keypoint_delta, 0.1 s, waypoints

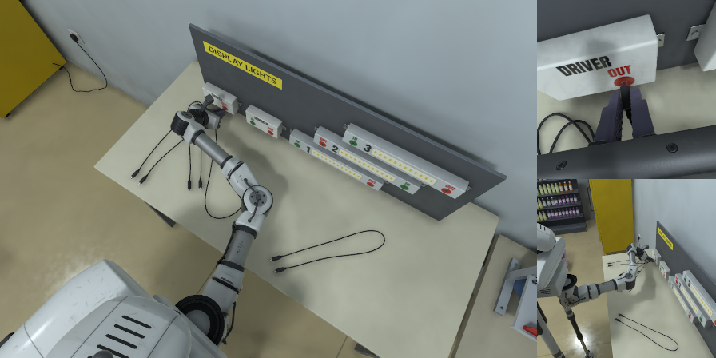R -195 1054 748, 41 64 65, 85 -1 -53, 12. Base. Camera 1116, -1 91 41, 100 1 0

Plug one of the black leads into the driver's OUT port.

R508500509507499496488499509 B500501500
